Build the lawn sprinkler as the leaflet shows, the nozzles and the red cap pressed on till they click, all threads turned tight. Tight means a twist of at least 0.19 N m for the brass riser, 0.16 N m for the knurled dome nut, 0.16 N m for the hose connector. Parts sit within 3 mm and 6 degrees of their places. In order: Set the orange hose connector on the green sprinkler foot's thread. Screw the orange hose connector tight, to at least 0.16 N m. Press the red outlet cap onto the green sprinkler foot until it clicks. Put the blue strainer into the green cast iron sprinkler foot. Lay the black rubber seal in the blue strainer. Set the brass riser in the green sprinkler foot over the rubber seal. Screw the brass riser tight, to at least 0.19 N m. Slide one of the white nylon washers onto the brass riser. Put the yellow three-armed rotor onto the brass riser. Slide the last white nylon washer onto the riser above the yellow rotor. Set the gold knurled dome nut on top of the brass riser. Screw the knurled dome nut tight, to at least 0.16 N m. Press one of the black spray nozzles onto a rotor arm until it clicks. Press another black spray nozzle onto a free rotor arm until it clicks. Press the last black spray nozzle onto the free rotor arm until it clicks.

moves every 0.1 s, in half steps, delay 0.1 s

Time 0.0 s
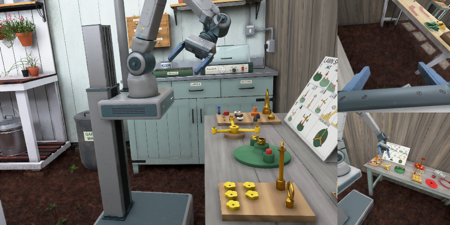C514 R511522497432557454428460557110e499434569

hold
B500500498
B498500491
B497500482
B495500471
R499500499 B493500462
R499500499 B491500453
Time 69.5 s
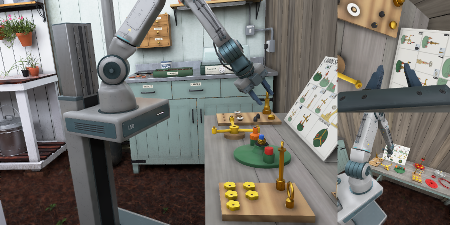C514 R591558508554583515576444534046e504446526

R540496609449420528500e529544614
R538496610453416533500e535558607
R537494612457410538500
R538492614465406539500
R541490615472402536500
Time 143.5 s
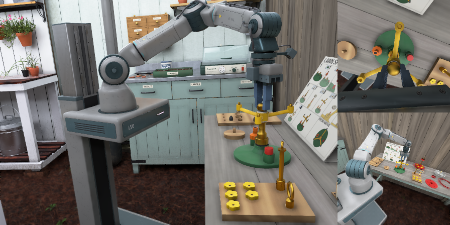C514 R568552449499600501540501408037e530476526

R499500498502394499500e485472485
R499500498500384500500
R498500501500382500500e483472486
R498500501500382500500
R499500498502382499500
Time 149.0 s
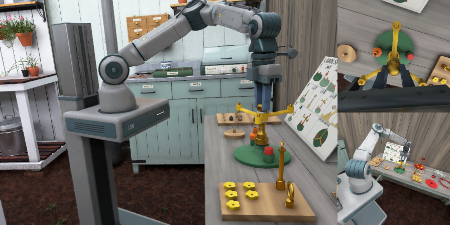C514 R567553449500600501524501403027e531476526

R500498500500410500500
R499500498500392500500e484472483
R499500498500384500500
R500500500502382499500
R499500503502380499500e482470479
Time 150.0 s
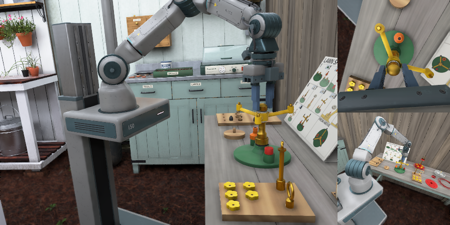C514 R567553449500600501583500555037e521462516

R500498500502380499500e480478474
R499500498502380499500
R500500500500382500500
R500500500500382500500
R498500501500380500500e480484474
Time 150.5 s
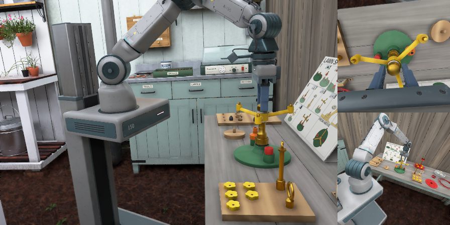C514 R567553449500600501493499600037e516457509

R500500500500380500500
R501500502500380500500
R500498500500382500500
R499500498500382500500e480488474
R500500500502382499500
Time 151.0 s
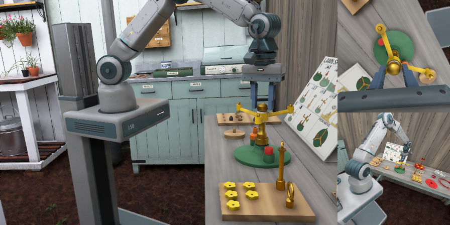C514 R567553449499600500410499543037e510453501

R500500500502380499500
R499500498500384500500e481492476
R498500501499398498500
R501500502500422500485
R500500500500480500500
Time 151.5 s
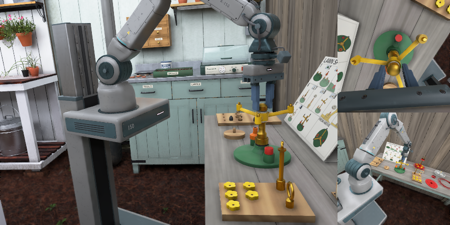C514 R567553449499600501413500450034e506452495

R502500499500540500500
R502500499500588500500
R502500499500612500492
R500500500500624500500
R500500500500626500500
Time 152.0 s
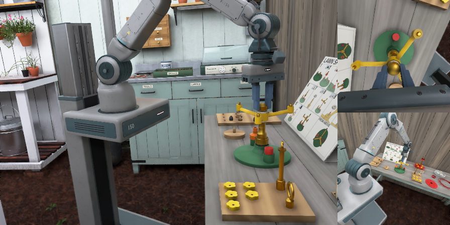C514 R567553449499600501400499500027e509452499

R499500498500626500500e523512534
R499500498500624500500
R499500498498624501500
R499500498500624500500
R500500500500624500500e525518533
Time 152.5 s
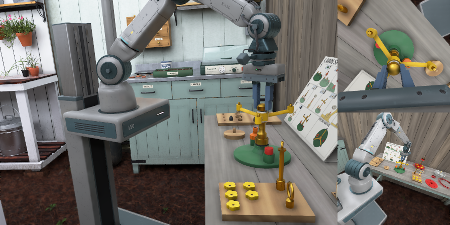C514 R567553449500600501455499589027e514455506

R498500501499624503500
R498500501499624503500
R498500501500624500500e523522529
R498500501500624500500
R498498501501624502500
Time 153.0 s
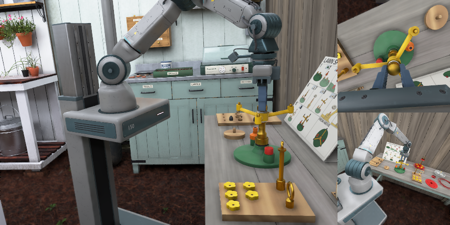C514 R567553449500600501559499581027e520461514

R498498501501624502500e525528528
R498498501499624503500
R498498501499624503500
R500498500498624501500e522532525
R500498500498624501500
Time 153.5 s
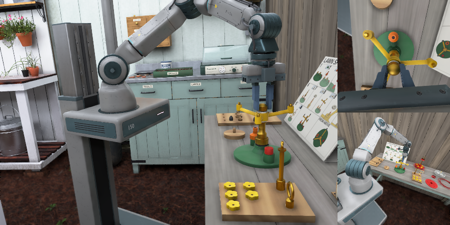C514 R567553449500600501599500485027e526468521

R500498500501624502500
R500498500500624500500e522534521
R500498500500622500500
R500498500499608503500
R502498499500586500500
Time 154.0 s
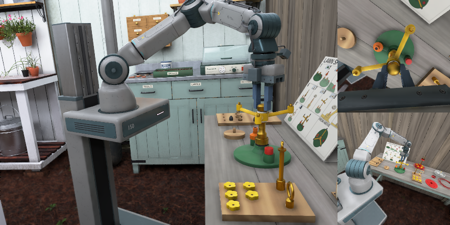C514 R567553449500600501534501406027e531476526

R502498499500550500500
R502498499500520500500
hold
hold
R500500500500500500500
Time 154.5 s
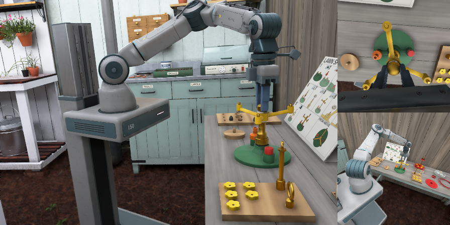C514 R567553449499600501503501400027e531477526

hold
hold
hold
R502498499500468500510
R502498499500436500500
R500498500500406500500e486476488
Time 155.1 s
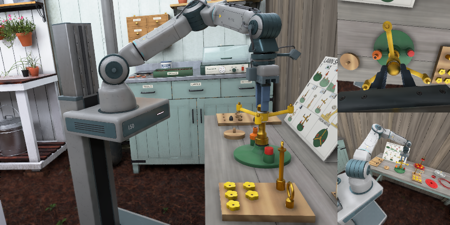C514 R568553449499600501517501401037e530475525

R498500501502388499500
R500500500502376499500e481468482
R499500498502374499500
R500500500500374500500
R500500500500376500500e478470479
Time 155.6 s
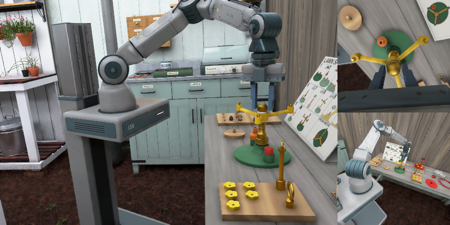C514 R567553449499600501592501462037e525467520

R500498500502376499500
R498500501502374499500e479474476
R500500500502374499500
R500500500500376500500
R500500500500376500500
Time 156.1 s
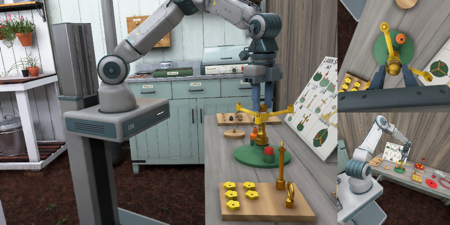C514 R567553449499600501576500565037e520461514

R500500500499374498500e477478473
R498500501502374499500
R498500501500376500500
R499498498500376500500e479484472
R500500500500374500500
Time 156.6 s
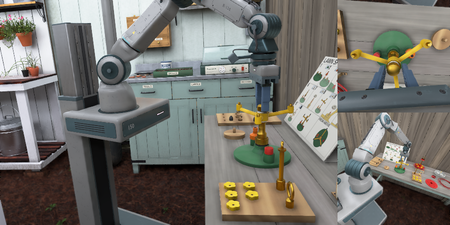C514 R567553449499600501477499597037e514455506

R500500500500374500500
R500500500500376500500
R498500501502376499500e479490472
R500500500502376499500
R500500500500374500500
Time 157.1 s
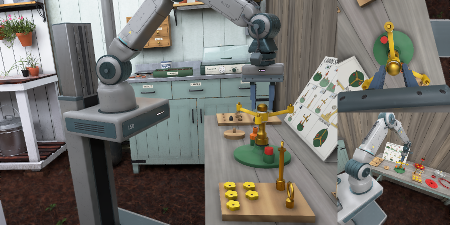C514 R567553449499600501403499523037e508453498

R499498498499378498500
R500500500500392500500
R500500500500418500485
R500500500500476500500
R498500501500536500500
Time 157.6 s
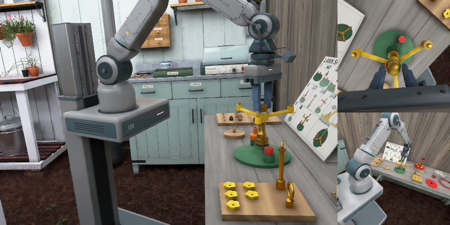C514 R567553449499600500421500438027e504451492

R500500500500584500500
R500500500500608500500
R500500500500618500492
R500500500500620500500
R500500500500620500500
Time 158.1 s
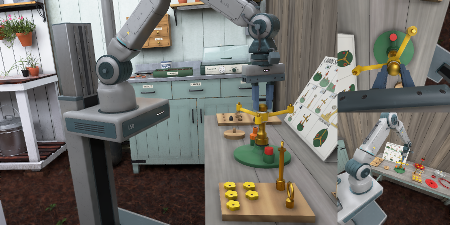C514 R567553449499600501401499514027e508452498

R498500501500620500500
R498500501500620500500e521510533
R498500501500618500500
R498500501500618500500
R498500501500620500500
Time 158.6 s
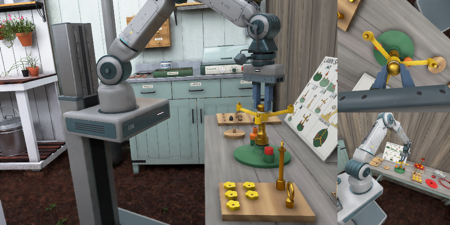C514 R567553449500600501463499593027e513455505

R498498501501620502500e525516533
R498498501501618502500
R498498501499618503500
R498498501500620500500
R498498501500620500500e523524529
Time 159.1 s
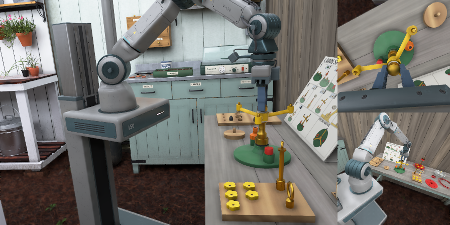C514 R567553449500600501562500578027e518459512

R498498501501620502500
R498498501499618503500
R498498501499618503500
R498498501501620502500e524530527
R498498501501618502500
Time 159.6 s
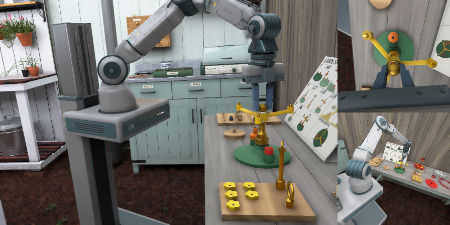C514 R567553449500600501599500485027e524465519

R498498501499602503500
R498498501499586503500
R498498501501570502500
R498498501500560500500e512520512
R498498501500554500500
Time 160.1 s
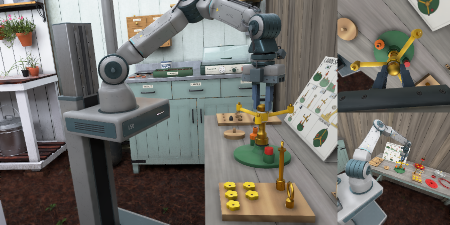C514 R567553449500600501558501419027e528471523

R498498501501554502500
R500498500501554502500
R498498501500554500500
R498498501500552500500
R500498500501550502500
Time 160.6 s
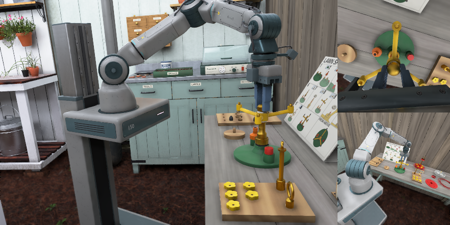C514 R567553449500600501515501401027e529474525

R500498500501534502500
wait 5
R498496501
hold
hold
R500496500500516500500e507510506
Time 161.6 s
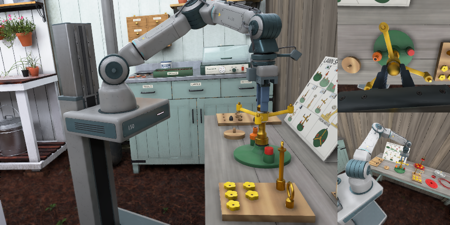C514 R567553449499600501496501400027e530475525

R500496500500532500500
R500496500500540500500
R500496500500542500500
R500496500500542500500
R500498500500538500500
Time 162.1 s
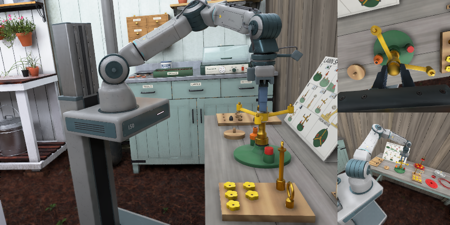C514 R567553449499600501469501405028e532478527

R500498500500524500500
hold
R498498501
R498498501500502500500
R498498501500502500504
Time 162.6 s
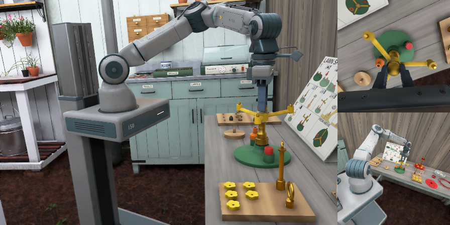C514 R568553449500600501456501410027e532479527

R498498501500498500510
R498498501500476500500
R500500500500448500500e495492498
R500500500500422500500
R500500500500406500500
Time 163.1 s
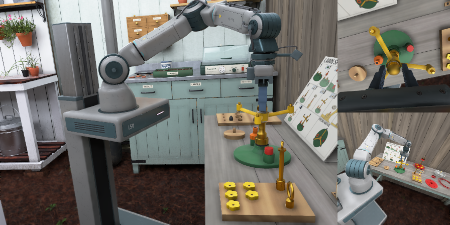C514 R567553449499600501487501401037e531477526

R500498500500410500500
R499498498500428500485e490482491
R500500500500474500500
R500500500500516500500
R500500500500540500500
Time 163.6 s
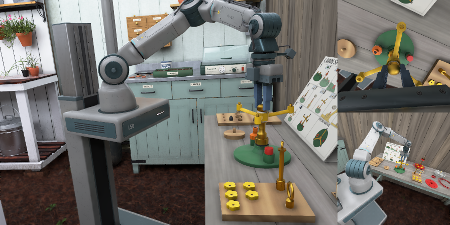C514 R567553449499600500528501404027e529473525

R500500500500544500493
R500500500500546500504
R500500500500544500500
R500500500500530500500
hold
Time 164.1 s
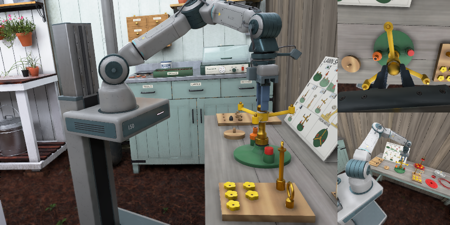C514 R568553449499600501494501400027e530475526

R498500501
hold
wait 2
R498500501500502500512
hold
hold
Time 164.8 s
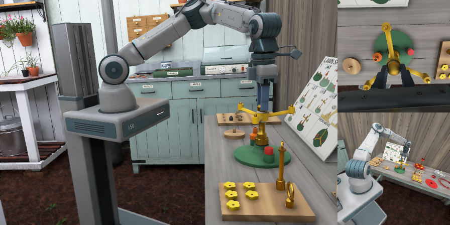C514 R567553449500600501493501400039e530475526

hold
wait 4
R500502500
hold
hold
hold
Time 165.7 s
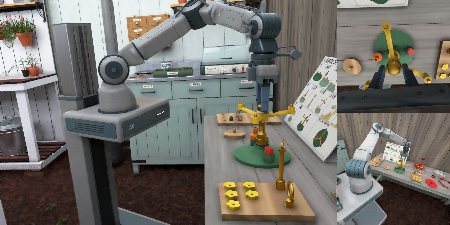C514 R567553449499600501493501400039e530475526

R499472503e497494503
R500446511500498496500e486476513
R499446548503490481500e462444543
R496468591504480463497e435418571
R497484619499476448500e405400589
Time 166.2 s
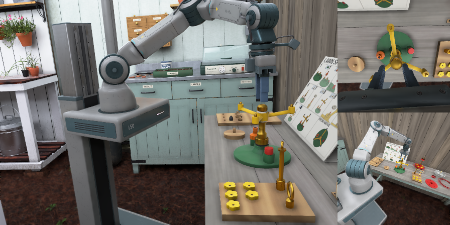C514 R567545455508600502497502400039e523465534

R497488625493476438500e382394579
R497488625489476435500e368396559
R495488624489478435500e368408533
R493490625491478443500e389432519
R493492625492478451497e416460523
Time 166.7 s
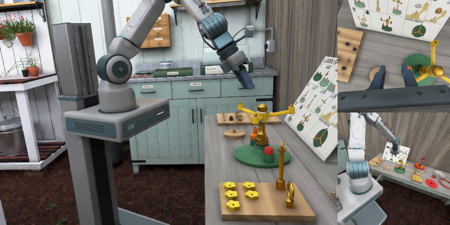C514 R567542487558581502517491402036e492442547

R495492626498476464500e442480532
R496494628502474475500e457492532
R494500629510470487500e466494523
R492510628513468494500e481498517
R491532611513472501500e512514523
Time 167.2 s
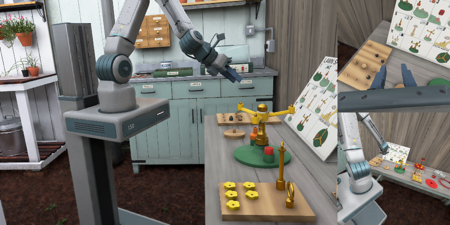C514 R565541519574565519536486408033e481439554

R492558588512476503500e546536537
R494584557510484509500e578560540
R493602529509488511500e598576536
R488608512509492511500e602586530
R483606505506496508500e592590526
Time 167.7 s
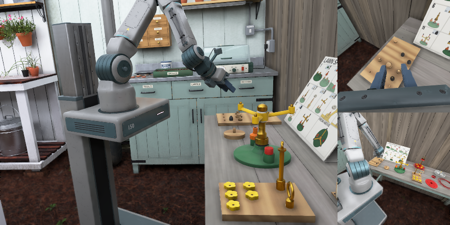C514 R563559536566566536551497414033e500454563

R486588504502498506500e570578520
R493566503e550562515
R498536501
R500512500
hold
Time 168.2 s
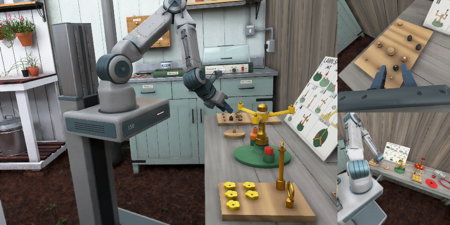C514 R561577537563568538552500414033e511467566

hold
hold
R512514502
R521528504
R522534506
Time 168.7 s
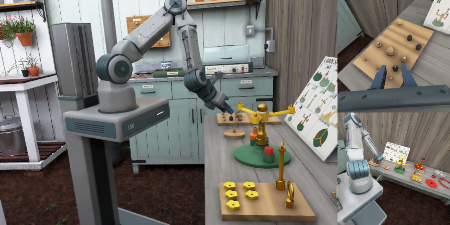C514 R563579537563568538552500414033e513470567

R518530507
R511522506
R508516503
R503506501
hold
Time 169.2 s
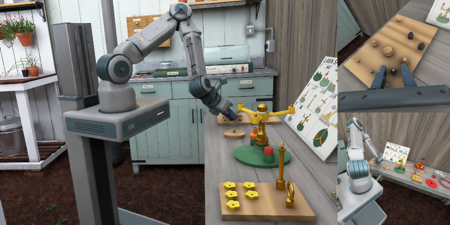C514 R566584538563568538552500414033e516474567

hold
R500500500500500500467
hold
hold
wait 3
R498476496501502502500e484478503
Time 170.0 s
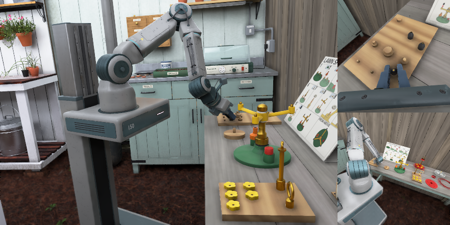C514 R566584538563568538552500414015e516474568

R496452486500508504500
R492440451497528514500
R485442415496550521500
R482440388495566524500e433412466
R478438379494574522500e428416464
